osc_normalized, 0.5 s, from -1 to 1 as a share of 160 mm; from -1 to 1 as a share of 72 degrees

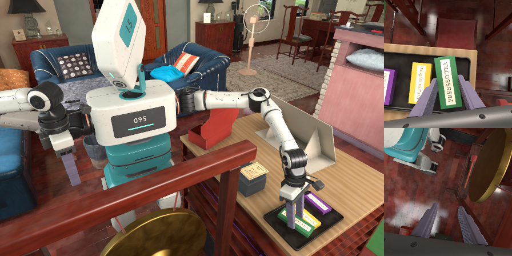R 301 -253 1171, 0 0 -100, 98 17 0, 50. L 589 430 918, 23 7 -97, 29 -96 0, 50. Base. Camera 948 -166 1680, -77 37 -53, 43 90 0

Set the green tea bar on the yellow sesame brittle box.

[0.000, 0.000, 0.000, 0.000, 0.000, 0.000, 0.22, -0.094, 0.351, -0.039, 0.001, 0.002, -0.123, 0.27, 0.000, 0.000, 0.000]
